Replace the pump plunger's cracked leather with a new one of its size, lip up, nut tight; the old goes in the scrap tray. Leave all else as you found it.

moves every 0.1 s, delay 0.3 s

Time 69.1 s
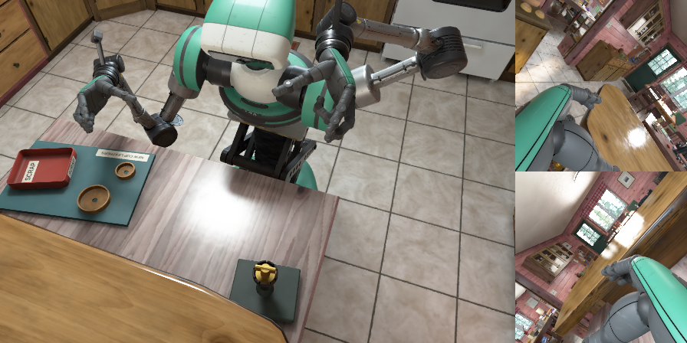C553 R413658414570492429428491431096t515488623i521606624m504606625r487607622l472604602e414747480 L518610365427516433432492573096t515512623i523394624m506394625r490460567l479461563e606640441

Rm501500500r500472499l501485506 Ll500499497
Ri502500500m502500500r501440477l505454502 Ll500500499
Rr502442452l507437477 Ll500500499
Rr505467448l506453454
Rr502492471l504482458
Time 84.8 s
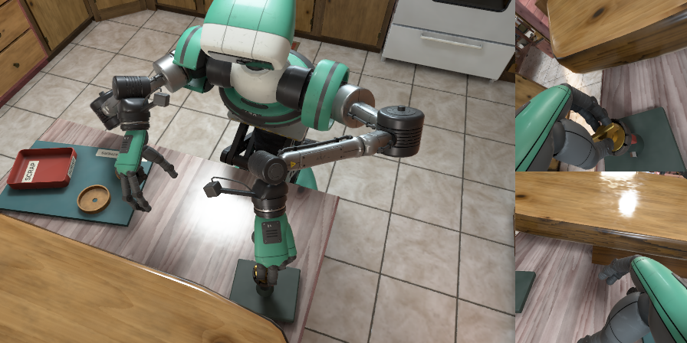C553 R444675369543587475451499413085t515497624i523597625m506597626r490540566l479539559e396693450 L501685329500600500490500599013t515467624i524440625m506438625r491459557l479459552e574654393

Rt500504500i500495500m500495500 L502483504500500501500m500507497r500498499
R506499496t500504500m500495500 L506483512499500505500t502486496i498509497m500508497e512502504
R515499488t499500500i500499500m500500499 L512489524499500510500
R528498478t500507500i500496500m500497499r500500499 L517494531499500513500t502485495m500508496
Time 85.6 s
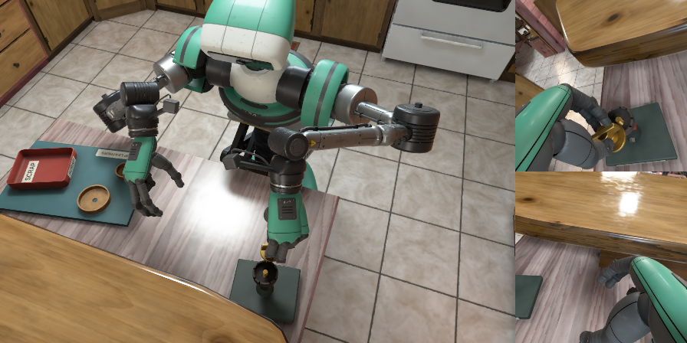C553 R454674361543587475452499413064t515508625i523586625m506588625r490540566l479539559e403689443 L507678340483599498490500599013t515467624i524440625m506439625r490457556l478458551e588658398

R543497465m500501500 L517498536499500515500
R544497466 L516497533499500513500
R545502467500501499500e544479485 L514499527500500510500
R546506469e543476490 L509499517500500507500
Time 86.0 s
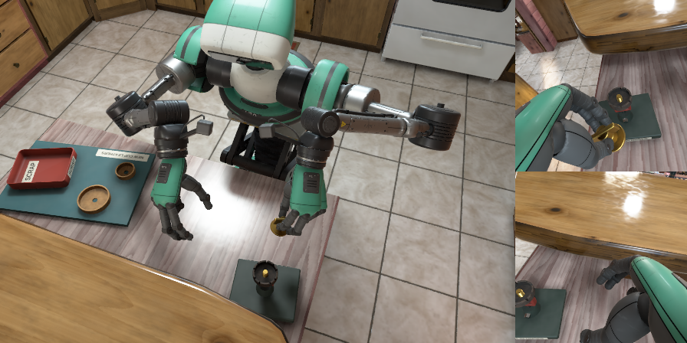C553 R471673346543587476452500412066t515506625i523587625m506588626r490540566l479539559e417680434 L513677355463593495490501599012t515467624i524440625m505439625r490457556l478458551e604667407

R547512474e541476494 L503499508
R543513480499500500500e537479498
R536514485e533484500
R524510490e524491500
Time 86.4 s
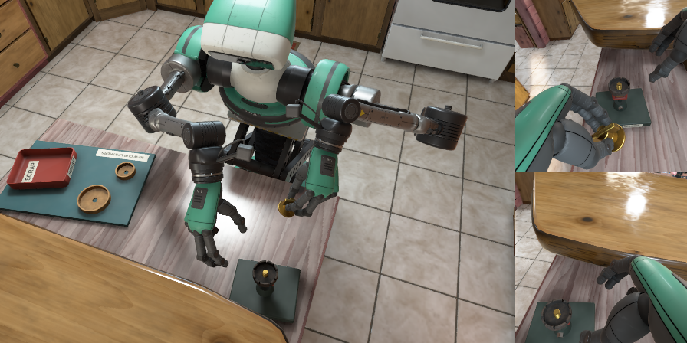C553 R490675334544587477451501413066t515506625i523587625m506588625r490540566l479539559e435671430 L517676362453588495489500599012t515467624i524440625m505439625r490457556l478458551e610674413

Re510495501
R502502499 L500500501
hold
hold
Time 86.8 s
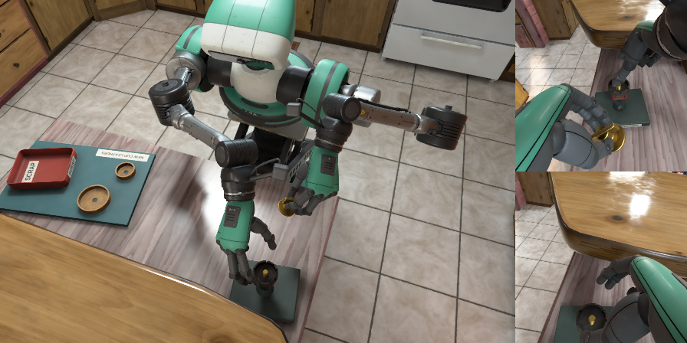C553 R501680329544587476451501413066t515506625i523587625m506588625r490540566l479539559e446667429 L517677362453588495489500599012t515467624i524440625m505439625r490457556l478458551e610674413

R501508501
R501517502499500500500e488503500
R501523502e487499501
R500522501e490499501
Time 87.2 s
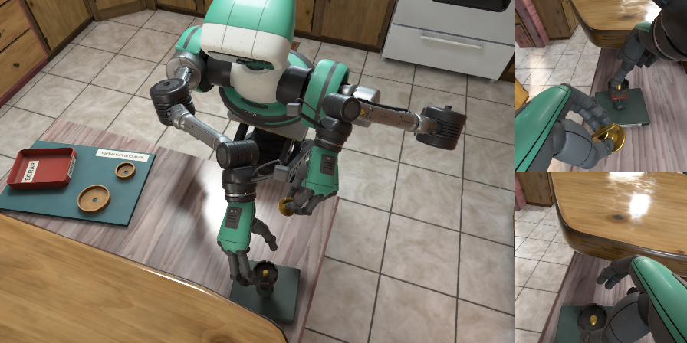C553 R501681329544587476451500413066t515506625i523587625m506588625r490540566l479539559e445667429 L517676363453588495489500599012t515467624i524440625m505439625r490457556l478458551e610674413

R501516501e495498501 Lt503484495i498510497
R500512501e495501501
R500505501e498500500
Re499500500
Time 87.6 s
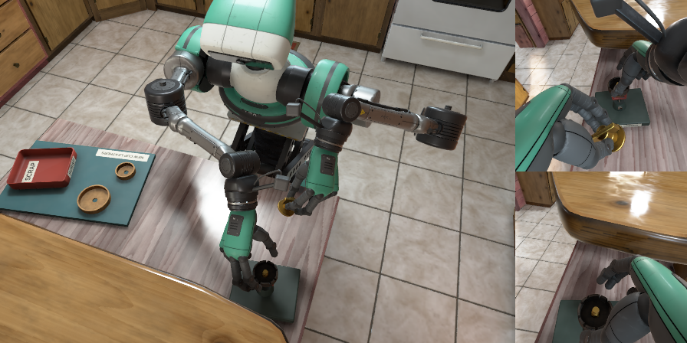C553 R501690329544586475451500413066t515506625i523587625m506588625r490540566l479539559e441667430 L517677363454588495489500599012t515467624i524440625m505439625r490457556l478458551e610674413

hold
Lt502485495i498508496m501507497
Lt502486495
Li498508497
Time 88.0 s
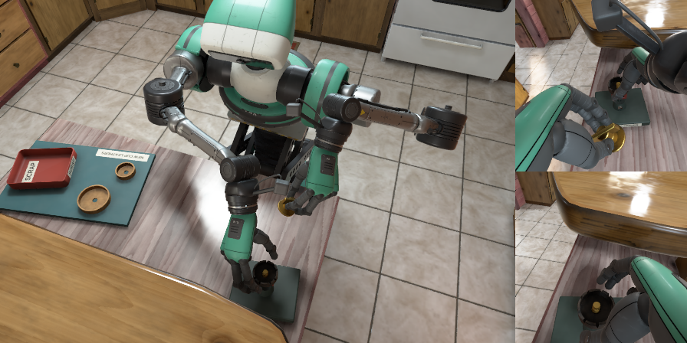C553 R501691329544586475451500413066t515506625i523587625m506588625r490540566l479539559e440667430 L517677363454588495489500599012t515467624i524441626m505439625r490457556l478458551e610674413

Lt503483495i498509497
Lt503480493i498510496m499509496
R500499501 Li498511496
hold
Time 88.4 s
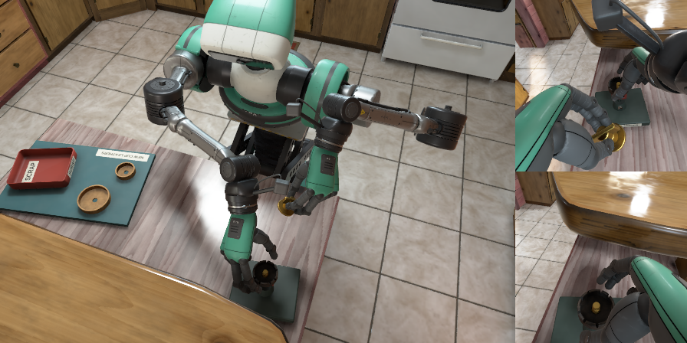C553 R501691329544586475451500413066t515506625i523587625m506588625r490540566l479539559e440667430 L517676363453588495489500599013t515467624i524441625m507439625r490457556l478458551e610674413

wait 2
R500501500t500505500i500494500m500494500
Rt500511500i500490500m500489500
R500501500t500504500i500498500m500498500r500500499
Rt500511499i500495500m500496499r500500498l500500499 Lt503482494i498510497
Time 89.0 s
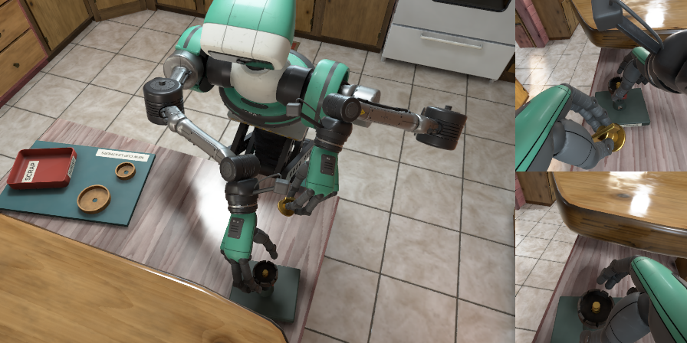C553 R501691330544586475451500413066t515506625i523587625m506588625r490540566l479539559e440667430 L517677363453588495489500599012t515467624i524441625m506439625r490457556l478458551e610674413

Rt500502500m500496500r500500499l500500501
Rt500503500m500495500r500500501l500500501
R499496500t500504500i500498500m500499500r500500501 Lm500508497
R500491501t501514498i500495499m500497499r500501498l500501498 Lt503483495
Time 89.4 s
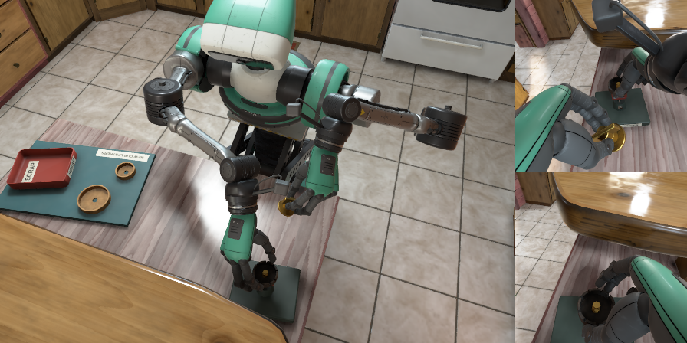C553 R501692329544586475451500413050t515515624i523580625m506581625r490540565l479539559e440667430 L517677363453588495489500599012t515467624i524441625m506439625r490457556l478458551e610674413

R500483501t502523496i499491499m500493498r500500497l501500497 Lt503484495i498509496
R498477502i499490499m500492498r500500497l501501497 Lt503485495m499508497
R486474507t501519496i499489498m500491498r500500497l501501497e490481507 Lt503486495i498508497m499507497
R473476514t501514498i500491499m500493499r500500497 Le501501500
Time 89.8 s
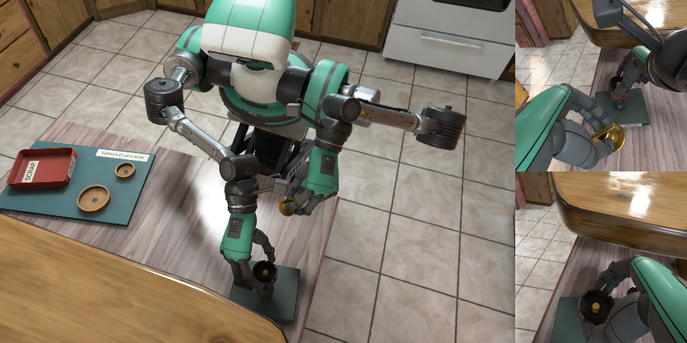C553 R501690330544586475451500413047t515517624i524578625m506579625r490541565l478539559e441666430 L517677363454588495489500599012t515467624i524441625m507439625r490457556l478458551e610674413

R459485521t500509498i500493499m500495499r500500497l500500498 Lt503484495
R453497525t500506499i500495500m500496500r500500497l500500498 Lt503483494i498510496m500508496
R449501526500503500500t500505500i499496500m500497500l500500498 Lt503481494
R450503528501506500500t500504500i499497500m500498500r500501498l500501498
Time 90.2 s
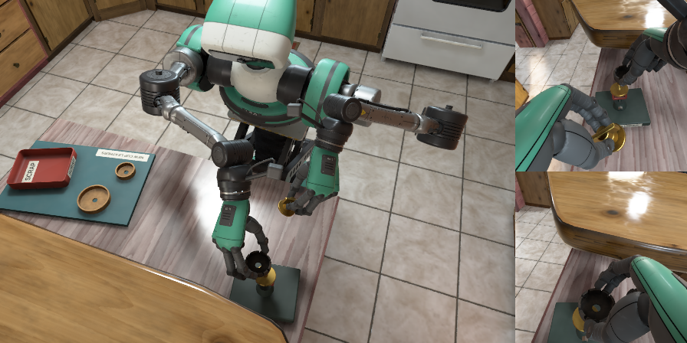C553 R494680333544586475451499413044t515519624i524578625m506578625r490540561l479540555e431660434 L517677363453588495489500599013t515467624i524441625m506439625r490457556l478458551e610674413

R450503528501507500500t500503500m500499500r499502500l500501500 Lt503480493i498510496
R450503528500507500500i500498500r500501501l500500501
R449504527500508500500t500503500r500500503l500499502
R449505527501508500500t501502500l501499503 Lt502481494
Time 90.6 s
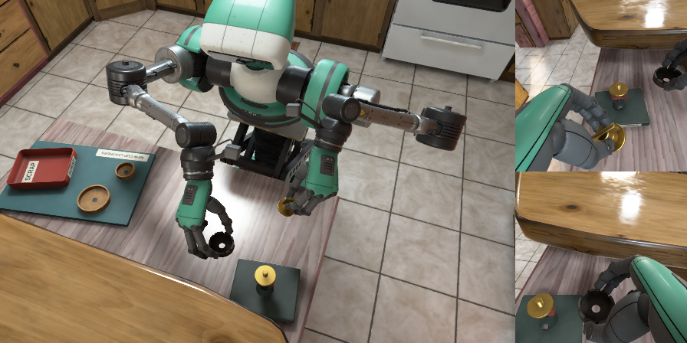C553 R474681344542586473446500416046t515517625i523578626m506578625r490541558l479541553e410660444 L517677363453588495489500599012t515467624i524441625m506439624r490457556l478458551e610674413

R450504527501508501500t501503499m500499499r500499503
R450504527501508501500t501505499
R450504527501508500500t500507499m500498499r499500500
R450505527501508500500t500510499i500495499m500497499r500501498l500500498 Lt503483494i498510497
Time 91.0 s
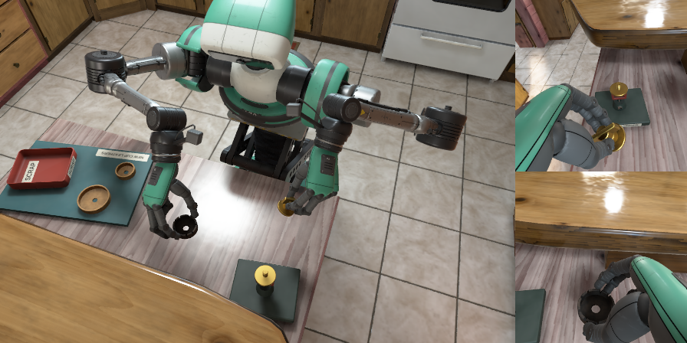C553 R453683355539586468437500422047t515516625i524578626m506578626r490541561l479540555e396662457 L517677363453588495489500599012t515467624i524441625m506439624r490457556l478458551e610674413

R450504527500508500500t500511499i499494499m500495499r500500497
R450503527500508500500r500500497l500500498
R450504527501508500500t501509499r500501497l500501498 Lt502485495i498509497m500507497
R450504527501508500500t501508499m500496500r500501497l500501498
